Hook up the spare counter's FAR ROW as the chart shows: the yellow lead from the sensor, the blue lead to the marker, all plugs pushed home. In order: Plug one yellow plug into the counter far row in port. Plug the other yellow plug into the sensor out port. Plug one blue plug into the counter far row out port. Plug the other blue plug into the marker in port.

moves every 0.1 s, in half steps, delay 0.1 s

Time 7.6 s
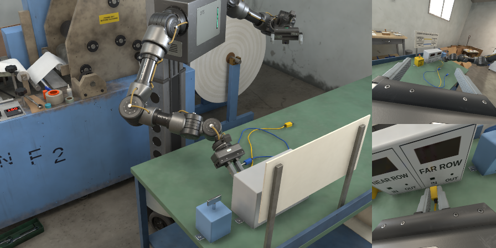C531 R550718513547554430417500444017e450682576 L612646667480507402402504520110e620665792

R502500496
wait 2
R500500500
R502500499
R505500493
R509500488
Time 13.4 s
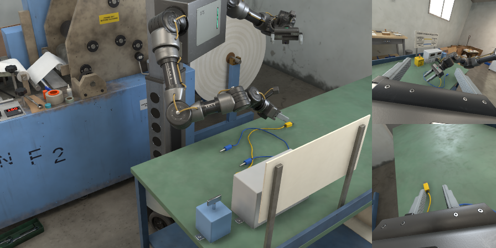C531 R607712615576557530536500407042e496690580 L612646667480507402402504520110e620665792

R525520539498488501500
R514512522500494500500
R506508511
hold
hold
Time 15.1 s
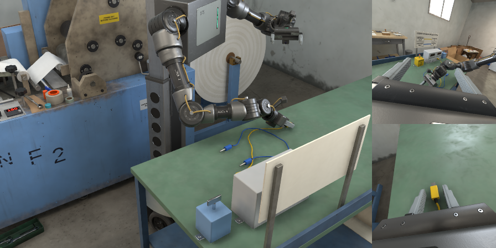C531 R617728627572557538547500412042e505694589 L612646667480507402402504520110e620665792

hold
R500498500500500500460
R500498500500500500460
R500498500500500500461
R500500500
hold
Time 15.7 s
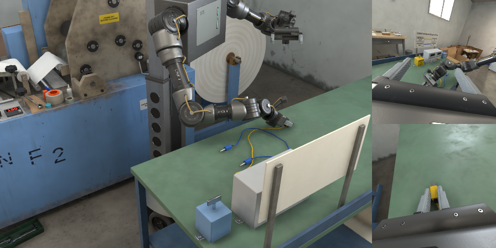C531 R617728627572557538547500412017e505694589 L612646667480507402402504520110e620665792

hold
R500494497
R498486494500502500500
R497464480500510500500
R493440462500522500500
R490430439500536500500e478496484
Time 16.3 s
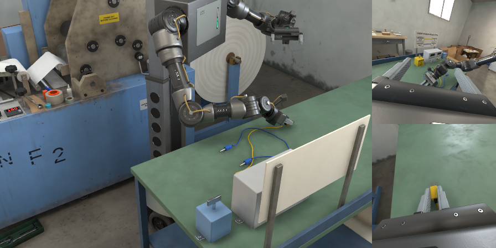C531 R616723625574557535543500410017e505693588 L612646667480507402402504520110e620665792

R486442417500548500500e467504490
R483462404500558500500
R480478396500564500500
R480488399500566500500
R480494399499566498500
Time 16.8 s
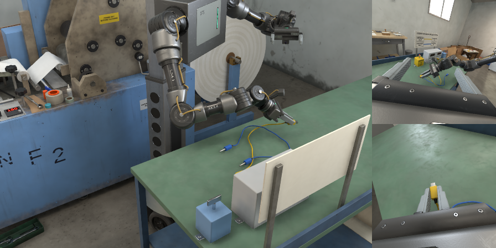C531 R612712603582558499498501400017e497694586 L612646667480507402402504520110e620665792

R477500399498566501500
R474504398498564501500
R474508398500564500500
R473514397500566500500
R477520399498560501500
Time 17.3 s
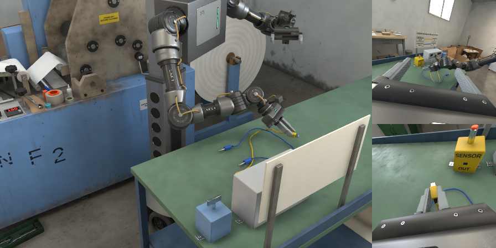C531 R607712577569558456445501416017e494695586 L612646667480507402402504520110e620665792

R484524398498554501500e550456466
R494524411498542501500e544478491
R504524431498528501500
R511518449498516501500
R513510465
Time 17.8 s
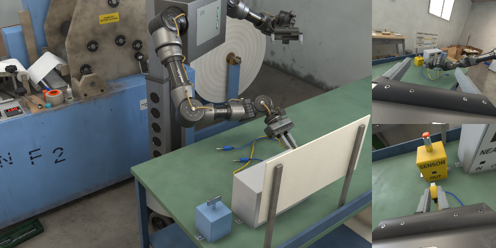C531 R605718556548558434419500442017e503687580 L612646667480507402402504520110e620665792

R511504479500504500500
R509502485
R507500489
R505500491
R503500495
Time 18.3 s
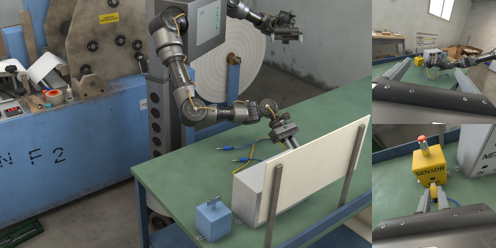C531 R607719551546558432417500444017e506688582 L612646667480507402402504520110e621665792

hold
R502500499
hold
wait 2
R502500496
R505500491
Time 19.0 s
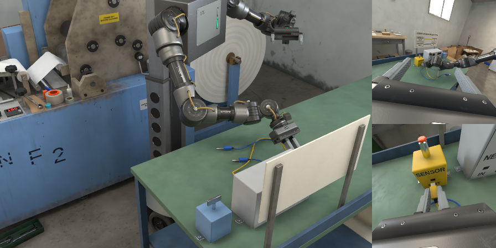C531 R608719550546558433417500444017e507688582 L612646667480507402402504520110e620665792

R506498488
R507498489
R507500489
R505500491
R505498493
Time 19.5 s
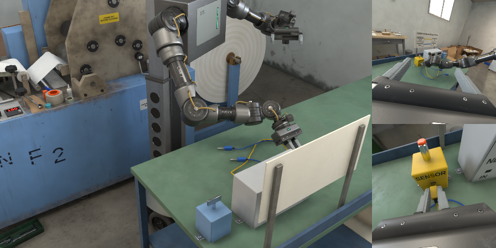C531 R610719548546558432417500444017e508688583 L612646667480507402402504520110e620665792

hold
hold
R507500492499498498500
R509500485
R512500483
